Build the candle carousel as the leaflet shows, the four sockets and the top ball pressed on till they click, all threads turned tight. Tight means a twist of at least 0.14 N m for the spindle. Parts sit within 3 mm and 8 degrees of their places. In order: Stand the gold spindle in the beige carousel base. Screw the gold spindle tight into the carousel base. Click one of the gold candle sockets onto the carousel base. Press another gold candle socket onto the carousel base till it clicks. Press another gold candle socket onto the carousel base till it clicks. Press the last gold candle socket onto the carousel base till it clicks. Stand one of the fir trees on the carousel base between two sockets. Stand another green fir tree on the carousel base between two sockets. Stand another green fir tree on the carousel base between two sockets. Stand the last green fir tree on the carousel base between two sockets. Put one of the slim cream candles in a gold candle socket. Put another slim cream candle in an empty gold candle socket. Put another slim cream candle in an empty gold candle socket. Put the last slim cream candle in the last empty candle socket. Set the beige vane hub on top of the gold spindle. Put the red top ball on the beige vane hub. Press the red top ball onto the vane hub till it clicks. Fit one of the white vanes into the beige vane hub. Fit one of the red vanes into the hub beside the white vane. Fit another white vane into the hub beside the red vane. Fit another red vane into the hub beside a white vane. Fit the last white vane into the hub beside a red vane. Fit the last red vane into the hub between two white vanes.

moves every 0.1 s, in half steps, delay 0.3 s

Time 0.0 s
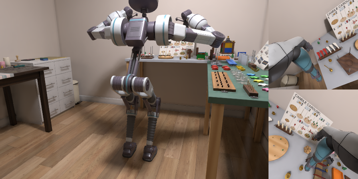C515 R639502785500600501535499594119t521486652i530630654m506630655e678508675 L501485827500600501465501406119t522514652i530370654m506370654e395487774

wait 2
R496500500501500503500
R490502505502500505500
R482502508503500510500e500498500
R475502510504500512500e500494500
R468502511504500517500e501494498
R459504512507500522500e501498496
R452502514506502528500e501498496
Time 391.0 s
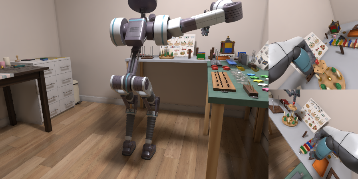C515 R674494727500600500491500600024t521536653i534580654m509580654e667462592 L593496801529595511422530445000t530446600i526441653m508446593e456506802

hold
L502516501i499500500
L502518501
Li500501500
L503518503
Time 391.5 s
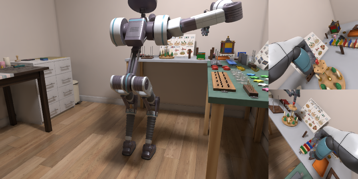C515 R674494727500600500491500600024t521536653i534580654m509580654e667462592 L593496801529595512422530445000t530446600i526439654m508446593e456506802

hold
Li500501500
L502516501i500501500
L502512501
L501508503
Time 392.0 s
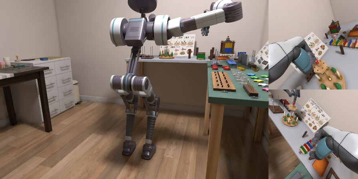C515 R674494727500600500491500600024t521536653i534580654m509580654e667462592 L593496801529595512422531445000t530445600i526440654m508446593e456506802

L499496502
L498482499
L500466500
L500452500
L501446498
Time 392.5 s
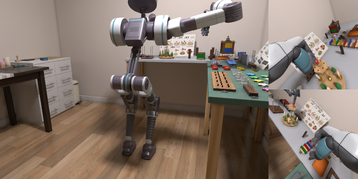C515 R674494727500600500491500600024t521536653i534580654m509580654e667462592 L593495802529595511422530445000t530445600i526441654m508446593e456506802

L500448500
L499458502
L500470500
L500482500
hold
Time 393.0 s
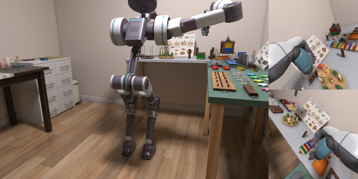C515 R674494727500600500491500600024t521536653i534580654m509580654e667462592 L593483801528595511422530445000t530445600i526441654m508446593e459499803

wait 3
Li500499500
Lt499499509i498490503
Lt497509534i496467506
Lt494538551i497452504
Lt493565540i498445497
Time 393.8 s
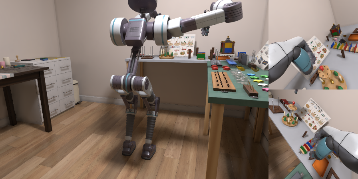C515 R674494727500600500491500600024t521536653i534580654m509580654e667462592 L593480801528595511422530445000t530445600i526441653m508446593e460497803

Lt494557517i499461494
Lt498530501
Lt499512497
hold
L499502502t500497501i500502501
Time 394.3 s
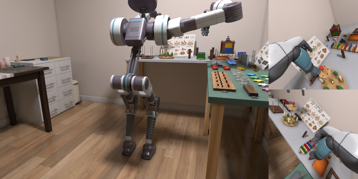C515 R674494727500600500491500600024t521536653i534580654m509580654e667462592 L593480801528595511422530445070t522502654i522377655m508446593e460497803

L496508505499504502500t500492501i500505501
L491514512501506503500t500489501i500508501e481504499
L487520517501508503500t500489500i500509501
L485522518501510503500t500490500i500510501
L483528521499512504500t500490500i500510500
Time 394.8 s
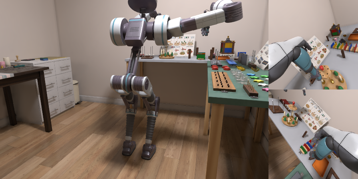C515 R674494727500600500491500600024t521536653i534580654m509580654e667462592 L592481802528595511421529446079t522509653i521374654m508446593e460497803

L483532523500514504500t500489500i500510500
L479538528500516506500t500489500i500510500
L475540531500518506500t500490500i500510500
L472544534500520506500t500491500i500511500
L472548534500520506500t500491500i500511500
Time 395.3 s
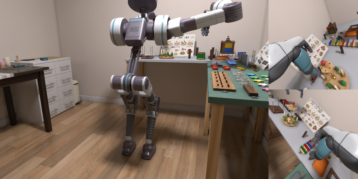C515 R674494727500600500491500600024t521536653i534580654m509580654e667462592 L589487806526596509416527453054t522492653i522390655m508446593e454501802

L471548536500520506500t500491500i501511500
L471548536500520506500t500491500i501511500
L471548538499520508500t500491500i501511500e475514493
L471548536499520508500t500490500i501511500
L472548534502522507500t500491500i500505500
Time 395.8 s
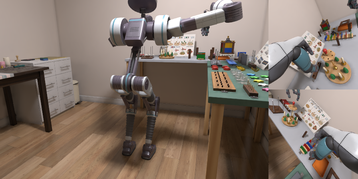C515 R674494727500600500491500600024t521536653i534580654m509580654e667462592 L582499815521598505408522469030t521477654i522407655m508446593e446508801

L471550536502522507500t500496500i500505500
L473548537501520509500t500501500i500501500
L473548537499520508500t500496499i501507499m500500499
L472548534499520508500t500498500i500501500m500500501
L472548534500520506500t500496499i500504499m500500499
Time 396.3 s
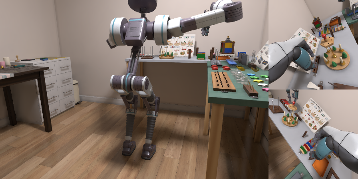C515 R674494727500600500491500600024t521536653i534580654m509580654e667462592 L574511824516599503402516487011t522464654i523419655m508446593e441512799

L472548534502520507500t499500500i500498500m500500501
L474548535501520509500t499500500
L475546533501520509500t500501500
L475542531500518506500e506502502
L476540529500516506500e504500501
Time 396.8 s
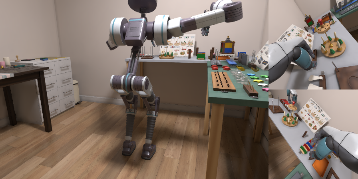C515 R674494727500600500491500600024t521536653i534580654m509580654e667462592 L566523833510600501401510505006t521461653i524424654m508446592e440516798

L479534526502514507500
L483528521502514505500
L485526518500512504500
L487522517500508504500
L491518514500506504500
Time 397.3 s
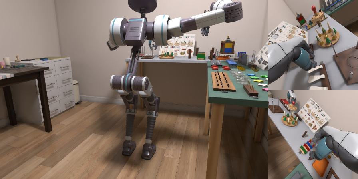C515 R674494727500600500491500600024t521536653i534580654m509580654e667462592 L560534841504600500402503521008t521462653i524422655m508446593e442518798

L493510508499504502500
hold
L500500500
hold
L501502498
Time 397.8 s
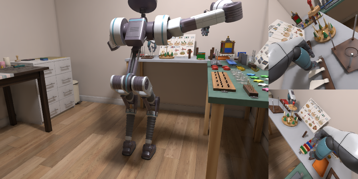C515 R674494727500600500491500600024t521536653i534580654m509580654e667462592 L557539845501600500404501528008t521462653i524422655m508446593e444518798

L500506494
L500510489
L499516487
L497524486
L497530492
L499530497t500499500
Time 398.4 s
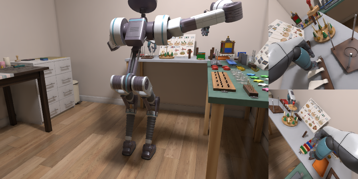C515 R674494727500600500491500600024t521536653i534580654m509580654e667462592 L557540844501600500404501528008t521462653i524422655m508446593e443519797

L500524500t500496500i500503500
L501518498
Lt500496500i500504500
L500504500t500496500i500504500
hold
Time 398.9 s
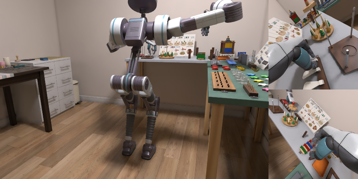C515 R674494727500600500491500600024t521536653i534580654m509580654e667462592 L556547842501600500404501528007t521461653i524422655m508446593e441523796

Lt500502500i501504500
Lt500499500i500501500
Lt501495499i501504499m500500498
L500496500t501489497i501507497m500501496
L500488500t501489497i501508497
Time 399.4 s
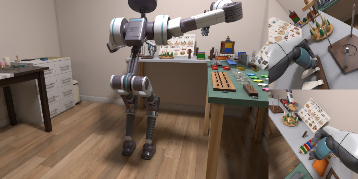C515 R674494727500600500491500600024t521536653i534580654m509580654e667462592 L556548842501600500404501528001t521458653i524427655m508446593e441524796

L500480500i501509497m500500496
L500476500t501490497m500500496e498482506
L500474500m500500496
L500474500m500500496
L500480500
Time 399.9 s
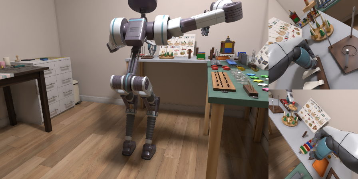C515 R674494727500600500491500600024t521536653i534580654m509580654e667462592 L556546842501600500404501528000t522456653i524428654m508446589e441523796

L500484500m500500496
hold
Lm500500496
L500500500
Lm500499498
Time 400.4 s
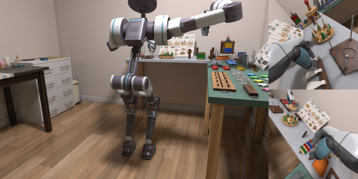C515 R674494727500600500491500600024t521536653i534580654m509580654e667462592 L556541842501600500404501528000t521456653i524428654m508446583e441520797

L503498499
L509488493
L518476486
L530462477501502498500
L539452470
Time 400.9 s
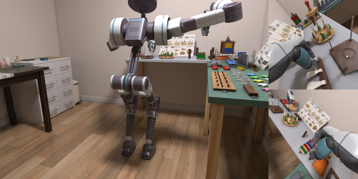C515 R674494727500600500491500600024t521536653i534580654m509580654e667462592 L557540842501600500404501528000t521456653i524428654m509445579e442519797

L550438464501502498500
L558430460501502498500
L561426457501502496500e543464512
L562424455e544460513
L560422454500500496500e547460512
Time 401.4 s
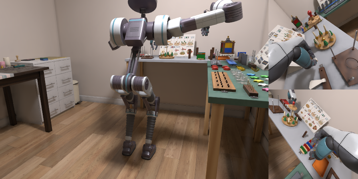C515 R674494727500600500491500600024t521536653i534580654m509580654e667462592 L565530835502600500404502529000t521456653i524428654m509445579e447516799

L560424454500502496500
L562424455
L560428454500502496500
L558430456
L552438460
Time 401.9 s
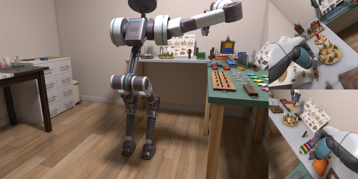C515 R674494727500600500491500600024t521536653i534580654m509580654e667462592 L580510824505600501405504530000t521456653i524428654m509445579e460506802

L543454465501500498500
L533474470501502496500
L522494476e511494500
L511512483
L501522487
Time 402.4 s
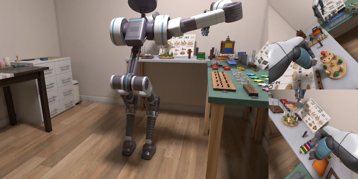C515 R674494727500600500491500600024t521536653i534580654m509580654e667462592 L595494813506600501405506531000t521456653i524428654m509445579e473497803

L497526492
L498522495
L497518497
L499510497
hold
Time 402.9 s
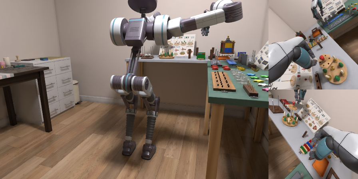C515 R674494727500600500491500600024t521536653i534580654m509580654e667462592 L597496809508600501406507532000t521456653i524428654m509445579e474499803

hold
hold
L500502500
L500506500497500501500
L500510500497500503500
L502512501497500503500
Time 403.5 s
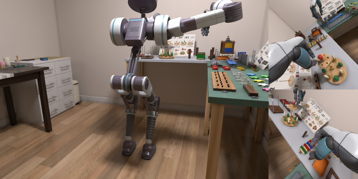C515 R674494727500600500491500600024t521536653i534580654m509580654e667462592 L597499808508600501406507532000t521456653i524428654m509445579e473501803

L502510501497500501500
L500508500
L500506500
L500504500
L500504500
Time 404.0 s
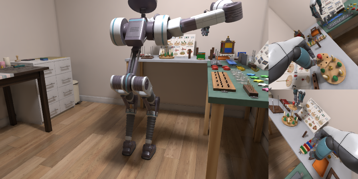C515 R674494727500600500491500600024t521536653i534580654m509580654e667462592 L597501808506600499405507532000t521456653i524428654m509445579e473502802

L500506500
L500506500
L500508500
L500508500
L500510500
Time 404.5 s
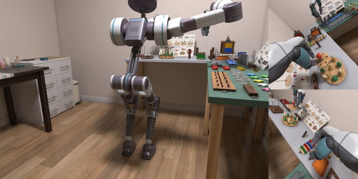C515 R674494727500600500491500600024t521536653i534580654m509580654e667462592 L597503808506600499405507532000t521456653i524428654m509445579e473503802

L500508500
L500508500
L500506500
L500504500
hold
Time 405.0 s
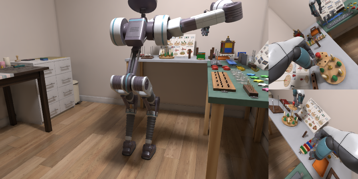C515 R674494727500600500491500600024t521536653i534580654m509580654e667462592 L597505808506600499405507532000t521456653i524428654m509445579e473504802

hold
Lt502493498i501507498
Lt500498499i500502499
Lt500501500i500499500
hold
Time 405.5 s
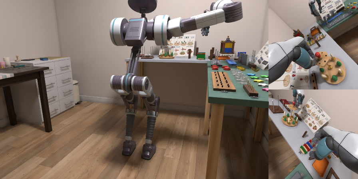C515 R674494727500600500491500600024t521536653i534580654m509580654e667462592 L597505808506600499405507532000t521456653i524428654m509445579e473505802

Lt500501500i500499500
Li500499500
Lt500502500i500498500
hold
L501494503m500500502
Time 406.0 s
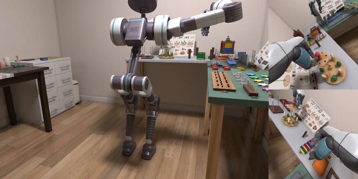C515 R674494727500600500491500600024t521536653i534580654m509580654e667462592 L597505808506600499405507532002t521458653i524426655m509445579e473505802

L501486503t500502500i499498500m500503505
L502476505t500503500i499497500m500501508
L502470507m500500505
L501464509m500500504
L498464510m500500503e501470503
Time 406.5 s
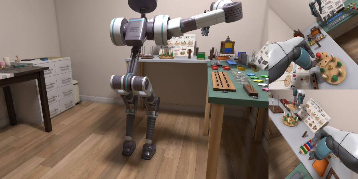C515 R674494727500600500491500600024t521536653i534580654m509580654e667462592 L597503808507600499405507532004t521460653i524424655m509447583e473504802

L487474517502500501500e495478502
L474488524m500500503e482490502
L458508531504500500500m500500503e465506502
L443524538504500500500e446516501
L430540544506498500500m500499502
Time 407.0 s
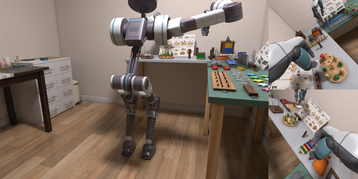C515 R674494727500600500491500600024t521536653i534580654m509580654e667462592 L596496812506600499405506532007t521462653i523422655m509447589e474498803

L421550551506498500500m500499502
L416556551506498500500
L414556551506498500500
L414556551508498501500e421528487
L416558551508498501500e422524485
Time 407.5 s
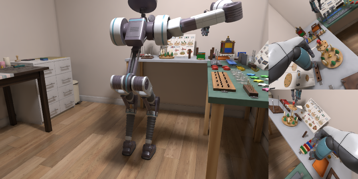C515 R674494727500600500491500600024t521536653i534580654m509580654e667462592 L580504823507600505405505531008t521462653i523422655m509446593e461503803

L416556551506498500500e427524483
L417558550506500500500e431526480
L416556551506500500500
L416556551508498501500
L416556551508498501500
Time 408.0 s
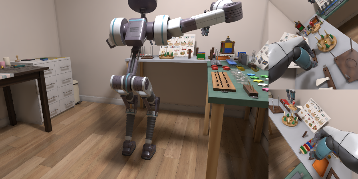C515 R674494727500600500491500600024t521536653i534580654m509580654e667462592 L558519836507599511405503530008t521462653i523422655m509446593e441511799

L419554548508498501500
L427550545506498500500e450512479
L438542538
L452532531504498501500
L464526521504498501500
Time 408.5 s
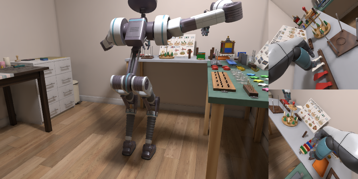C515 R674494727500600500491500600024t521536653i534580654m509580654e667462592 L537533849507598517404501529008t521462653i523422655m509446593e424518793

L480514512
hold
hold
hold
L500504494
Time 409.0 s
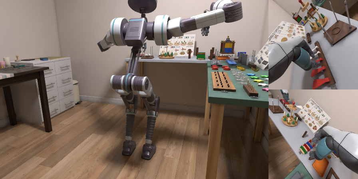C515 R674494727500600500491500600024t521536653i534580654m509580654e667462592 L527540856506598520404501528008t521462653i523422655m509446593e417520789

L498510489
L497518486
L499524487
L499530491
L500530496i500501500
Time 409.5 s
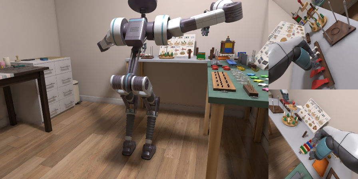C515 R674494727500600500491500600024t521536653i534580654m509580654e667462592 L527541854506598520404500528008t521462653i523422655m509446593e416520789

L500524500t500496500i500504500
L500518500
L500510500i500505500
Lt500497500i500505500
Lt500497500i501505500
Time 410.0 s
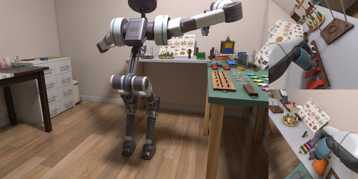C515 R674494727500600500491500600024t521536653i534580654m509580654e667462592 L527548853506598520404500528005t521460653i524424655m509446593e415523787

Lt500499500
Lt501498499i501504498m500500499
L500498500t501494498i501507497m500500496
L500494500t501490497i501509497
L500488500m500500496
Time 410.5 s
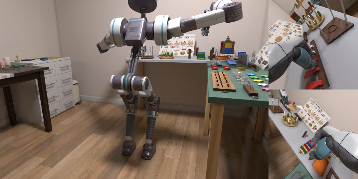C515 R674494727500600500491500600024t521536653i534580654m509580654e667462592 L527548852506598520404500528000t521458653i524428655m509446593e415524787

L500482500m500500496
L500478500m500500496e499484504
L500474500m500500496
L500474500m500500496
L500480500
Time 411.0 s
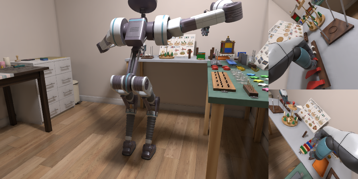C515 R674494727500600500491500600024t521536653i534580654m509580654e667462592 L527546852506598520404500528000t521457653i524429655m509446587e415523787

L500486500m500500496
L500492500
hold
Lm500499498
hold
